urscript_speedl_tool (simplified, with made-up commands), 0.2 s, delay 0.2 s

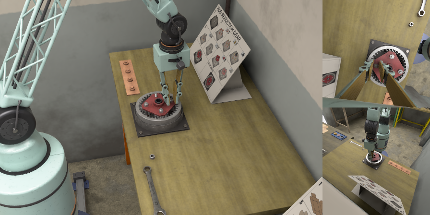R 28 1042 1273, 0 100 0, -95 0 -31, 23. Camera 1938, -1 65 76, 100 1 0

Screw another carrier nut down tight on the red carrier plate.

speedl(in_tool([-0.003, -0.007, 0.001, 0.00, -0.01, -1.56]), a=5)
rq_move(222)
